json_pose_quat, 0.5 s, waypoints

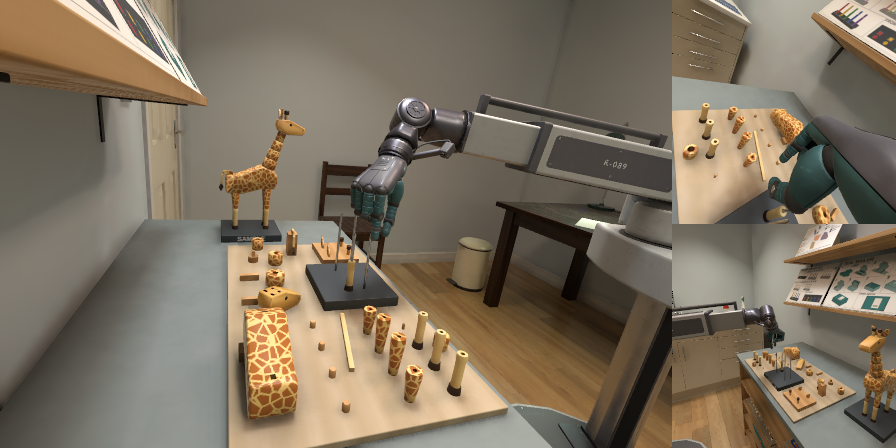R 675 161 176, -5 8 -100, 54 84 4, 9, tips 15 28 121, 15 68 123, 7 36 86, -8 31 78, -18 32 70. Camera 732 745 354, 4 -96 -28, -99 -7 10
{"arm": {"position": [0.675, 0.161, 0.176], "rotation": [0.035, -0.281, -0.959, -0.031], "gripper": 0.009, "thumb": [0.015, 0.028, 0.121], "index": [0.015, 0.068, 0.123], "middle": [0.007, 0.036, 0.086], "ring": [-0.008, 0.031, 0.078], "little": [-0.018, 0.032, 0.070]}}

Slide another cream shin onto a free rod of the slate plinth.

{"arm": {"position": [0.609, 0.230, 0.112], "rotation": [0.042, -0.327, -0.944, -0.020], "index": [0.015, 0.067, 0.123], "middle": [0.007, 0.036, 0.087], "little": [-0.018, 0.032, 0.071]}}
